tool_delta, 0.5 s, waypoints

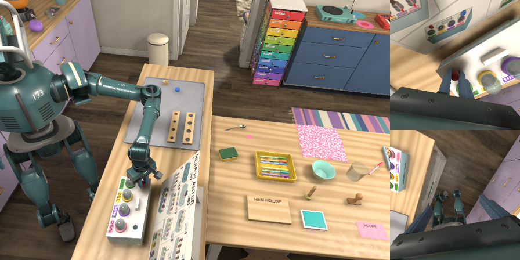R -593 706 450, 0 100 0, -84 0 -54, 110. L -149 981 608, -2 100 0, -72 -1 -69, 17. Base. Camera 1084, 5 72 69, 100 -7 0

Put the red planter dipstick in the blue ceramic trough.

R500500500 L500500509500500500498
